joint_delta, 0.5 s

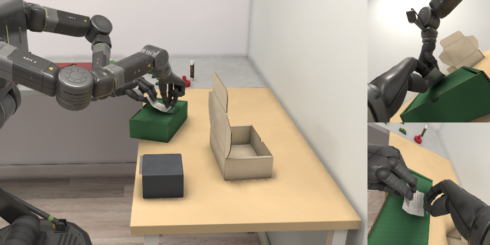R joints 71 15 -68 70 70 -60 -9, 582 18 901, 0 0 -100, 55 83 0, 5, tips 15 37 124, 24 57 125, 6 57 126, -10 40 66, -21 39 60. L joints 76 34 -121 108 -48 -72 126, 520 44 905, 79 -32 -53, -49 20 -85, 0, tips 17 -46 121, 23 -57 125, 5 -53 124, -10 -43 56, -22 -42 51. Torso joints 298. Base. Camera 580 -1414 1455, 4 92 -40, 100 -4 1

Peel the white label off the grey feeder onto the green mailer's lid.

R500500500500500500500501t500500500i500501500m500500500r500500500l501500500 L503504500503497506502503t500506501i500494500m499495500r500500500l501501501 B500500500
